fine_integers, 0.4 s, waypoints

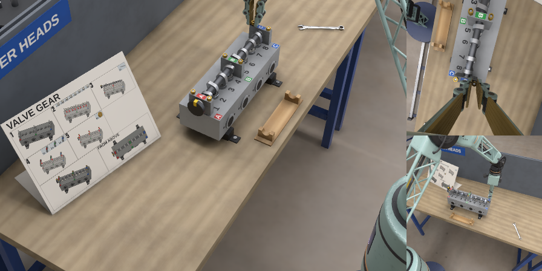R 763 -390 203, 0 0 -100, 100 10 0, 13. Camera 59 1106 1438, 35 -58 -74, -86 -51 0
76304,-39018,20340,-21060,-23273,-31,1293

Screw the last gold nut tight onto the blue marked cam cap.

76297,-38960,20288,-27442,-15326,26,0
